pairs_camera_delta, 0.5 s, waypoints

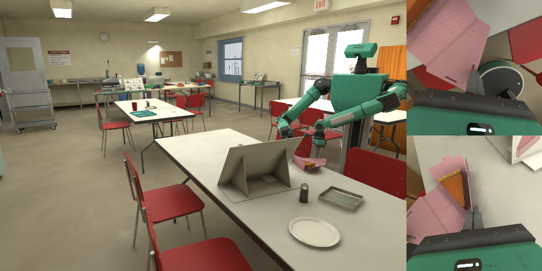R 582 155 1668, 9 87 -48, -99 5 -11, 1. L 753 134 1720, 0 96 29, 10 -29 95, 0. Base. Camera 1394, -2 -96 -27

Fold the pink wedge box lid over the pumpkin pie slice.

R: position x=+0 y=+6 z=+2 rotation rx=+0.2 ry=+0.1 rz=+0.0 grip=-1 | L: position x=+1 y=-2 z=+21 rotation rx=+0.7 ry=+4.1 rz=-2.3 grip=+1 | base forward=+0 left=+0 turn_left=+0.0
